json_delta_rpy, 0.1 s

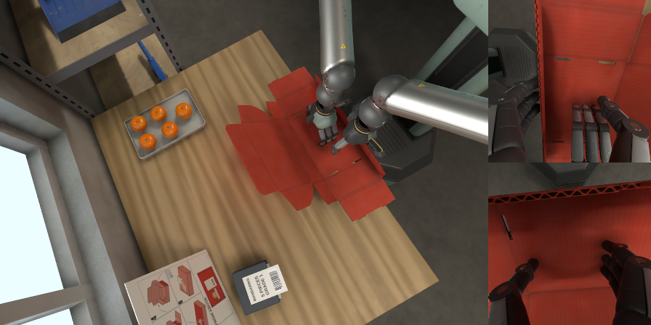R 531 -51 800, 1 1 -100, 4 100 1, 100, tips 0 -59 145, 23 57 147, 0 58 146, -23 58 146. L 492 64 850, 2 -1 -100, 100 -2 2, 90, tips 0 54 145, 23 -53 147, 0 -54 147, -23 -54 147. Base. Camera 860 210 1716, -4 -29 -96, -87 47 -11

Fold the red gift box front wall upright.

{"right": {"grip": 0.78}, "left": {"position": {"x": -6.3, "y": -1.4, "z": -7.7}, "rotation": {"roll": 0.0, "pitch": 1.0, "yaw": -0.1}, "grip": 0.84, "middle": {"middle_x": 0.0, "middle_y": -1.9, "middle_z": -0.2}, "ring": {"ring_x": 0.0, "ring_y": -1.9, "ring_z": -0.2}}}
